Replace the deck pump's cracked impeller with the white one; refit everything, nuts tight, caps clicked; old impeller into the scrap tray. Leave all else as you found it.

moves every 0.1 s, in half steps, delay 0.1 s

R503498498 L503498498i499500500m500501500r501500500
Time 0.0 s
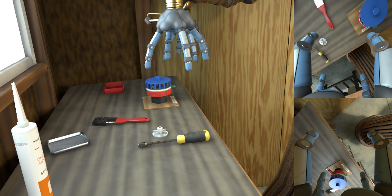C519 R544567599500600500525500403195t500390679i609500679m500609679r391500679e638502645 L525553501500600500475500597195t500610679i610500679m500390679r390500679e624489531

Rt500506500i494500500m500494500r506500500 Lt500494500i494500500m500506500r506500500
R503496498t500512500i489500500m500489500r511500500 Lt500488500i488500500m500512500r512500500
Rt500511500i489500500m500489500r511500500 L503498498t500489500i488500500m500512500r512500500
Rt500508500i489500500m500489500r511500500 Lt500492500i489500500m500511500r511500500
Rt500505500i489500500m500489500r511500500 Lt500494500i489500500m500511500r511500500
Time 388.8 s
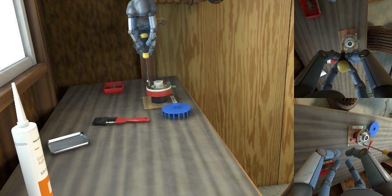C519 R494561604503590457435469430030t500475679i524500679m500525679r475500679e596498653 L495541550500600500586500551024t500522677i523500677m499479677r476501677e557466464

L503496498500594500500e504498519
L503498498500594500500
L503496498501594502500
L504498499500594500500e506500515
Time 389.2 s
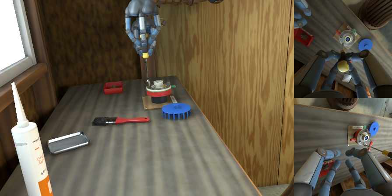C519 R494561604503590457435469430030t500475679i524500679m500525679r475500679e596498653 L495541550500600500598500482024t500522677i523500677m499479677r476501677e557466464

L503498498500594500500
L503496498500594500500
L505496496500594500500e505498514
L505496496500594500500
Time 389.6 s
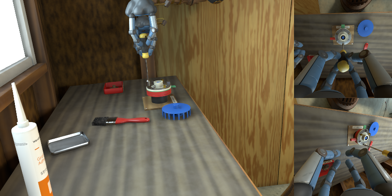C519 R494561604503590457435469430030t500475679i524500679m500525679r475500679e596498653 L495541550501600500562500421024t500522677i523500677m499479677r476501677e557465464

L503496498501594502500
L504498499501594502500i480501489m503519490r521498489e503502515
L505498496500592500500
L503498498500592500500
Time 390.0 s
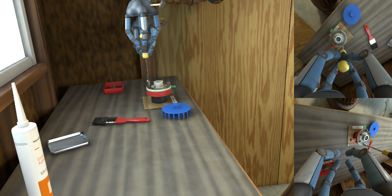C519 R494561603503590457435469430030t500475679i524500679m500525679r475500679e596498653 L495541550500600500494500400024t500522677i523500677m499479677r476501677e557465465

L503498498500594500500e506504518
L503498498501594502500
L503496498501594502500e504498512
L505496496500594500500
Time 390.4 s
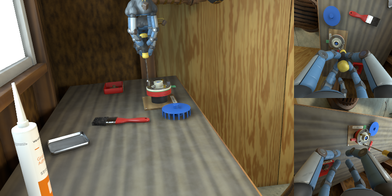C519 R494561604503590457435469430030t500475679i524500679m500525679r475500679e596498653 L495541550501600500430501428024t500522677i523500677m499479677r476501678e557465465

L505496496500594500500
L506498498501594502500e502502513
L503498498501594502500
L503496498501594502500
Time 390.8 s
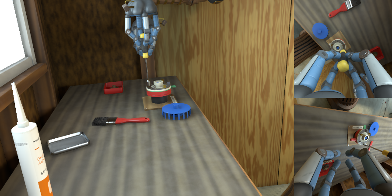C519 R494561604503590457435469430030t500475679i524500679m500525679r475500679e596498653 L495541550500600500400500492024t500523677i523501678m500479677r476501678e557465465

L505498496500594500500t500493496i486500493m501512493r514498493e505500514
L503498498500594500500t500498499i497500498m500503498r503500498
L503496498501590502500t500501500i501500500m500499500r499500500
L505498496501558502500t500501500i501500500m500499500r499500500
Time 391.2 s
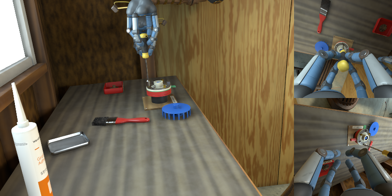C519 R494561603503590457435469430030t500475679i524500679m500525679r475500679e596498653 L495541550500600499415501553025t500523677i524500678m499478677r476501678e557465465

L505496496500520500500t500502500i502500500m500499500r499500500
Lt500502500i502500500m500498500r498500500
L504498499t500503500i503500500m500497500r497500500
L503498498501496502500m500496500r498500500
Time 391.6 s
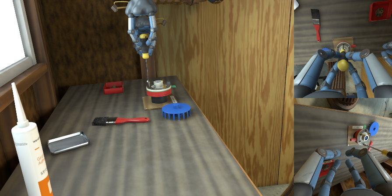C519 R494561603503590457435469430030t500475679i524500679m500525679r475500679e596498653 L495541550500600500431501573030t500526677i526500678m499476677r473501678e557465465

L503498498501464502500t500503501i503500501m501495501r498500501e502498513
L503498498500426500500r498499501
L505498496500408500500t500502501m501497501
L505498496500406500500i501500500e503500518
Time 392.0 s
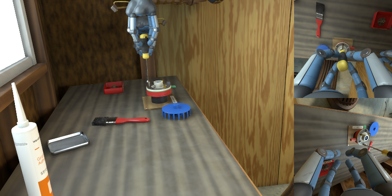C519 R494561604503590457435469430030t500475679i524500679m500525679r475500679e596498653 L495541550500600500410500543038t500529678i529500679m500471678r471500679e557465464

L503498498500406500500t500501500r499500500
L503496498500406500500
L506498498500406500500t500501500i501500500m500499500e505506516
L505498496500406500500
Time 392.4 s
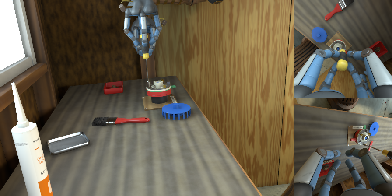C519 R494561604503590457435469430030t500475679i524500679m500525679r475500679e596498653 L495541550500600500404500472040t500530678i530500679m500470679r470500679e557465464

L503498498500406500500e504498519
L503500498500406500500
L503496498500406500500
L505498496500406500500
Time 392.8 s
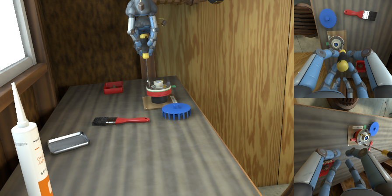C519 R494561604503590457435469430030t500475679i524500679m500525679r475500679e596498653 L495541550500600500446500416042t500531679i531500679m500469679r469500679e557465465

L505498496500408500500e503500518
L505496496500408500500
L503496498500406500500
L503500498500406500500e505502516
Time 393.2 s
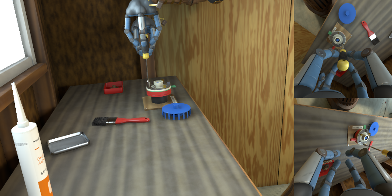C519 R494561604503590457435469430030t500475679i524500679m500525679r475500679e596498653 L495540550500600500515500401042t500531679i531500679m500469679r469500679e557465465

L504498499500406500500
L503496498500406500500
L505498496500406500500
L505498496501406502500e503504510
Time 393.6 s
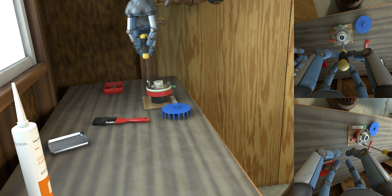C519 R494561604503590457435469430030t500475679i524500679m500525679r475500679e596498653 L495541550500600500576500436042t500531679i531500679m500469679r469500679e557466465

L505498496501406502500
L505498496500406500500e505496514
L503500498500406500500
L503494500500406500500
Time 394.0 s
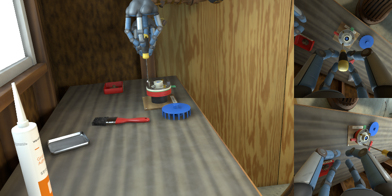C519 R494561603503590457435469430030t500475679i524500679m500525679r475500679e596498653 L495541550500600500600500502042t500531679i531500679m500469679r469500679e557465464

L506498498500406500500
L505498496501406502500e503502508
L504498495501406502500
L502496496500406500500e506498515
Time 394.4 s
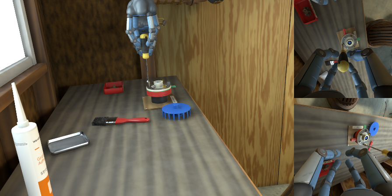C519 R494561604503590457435469430030t500475679i524500679m500525679r475500679e596498653 L495541550499600500573501568042t500531679i531500679m500469679r469500679e557465464

L503498498500406500500
L504496499500408500500t500498500i497500500m500502500r503500500
L506498498500408500500t500496500i495500500m500504500r505500500e505504514
L503498498501408502500t500496500m500504500r505500500
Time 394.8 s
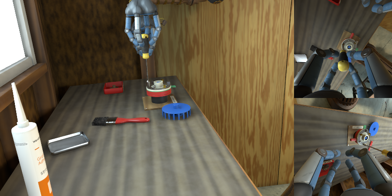C519 R494561604503590457435469430030t500475679i524500679m500525679r475500679e596498653 L495541550500600500520500598041t500530679i530500679m500470679r470500679e557466465

L503496498501434502500t500496500i495500500m500504500r505500500
L505498496500474500500t500496500i496500500m500505500r504500500
L505498496500524500500t500499499i497500498m500502499r504500498
L504498499500568500500t500495497i490499494m500509495r511500494e504498519
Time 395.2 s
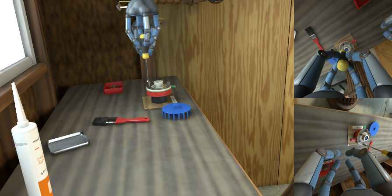C519 R494561603503590457435469430030t500475679i524500679m500525679r475500679e596498653 L495540550500600500475500597029t500525679i526500679m500475679r475500680e557466464

L503498498500590500500t500490494i481500490m500516491r519500489
L503498498500594500500t500487493i477500488m500519489r523500487
L505498496500594500500e503498515
L505496496501594502500
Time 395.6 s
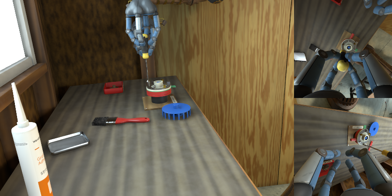C519 R494561604503590457435469430030t500475679i524500679m500525679r475500679e596498653 L495541550500600500532500595025t500523677i524501678m500478677r476500678e557466464

L503496498501594502500t500489494i479499488
L503496498500594500500e504502519
L503496498500594500500
L503496498500594500500
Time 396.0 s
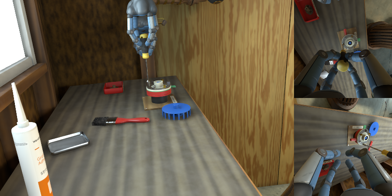C519 R494561603503590457435469430030t500475679i524500679m500525679r475500679e596498653 L495541550500600500591500542025t500523677i524501678m500478677r476500678e557465464

L505498496500594500500e503502518
L503498498500594500500
L503496498500594500500
L506498498500594500500e505498516
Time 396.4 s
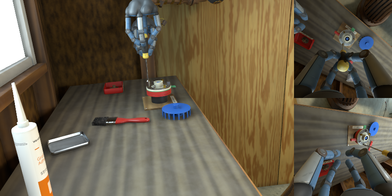C519 R494561604503590457435469430030t500475679i524500679m500525679r475500679e596498653 L495541550500600500596500471025t500523677i524501678m500478677r476500678e557466464

L506498498501594502500
L503496498501594502500
L503496498500594500500
L503496498500594500500e505500521
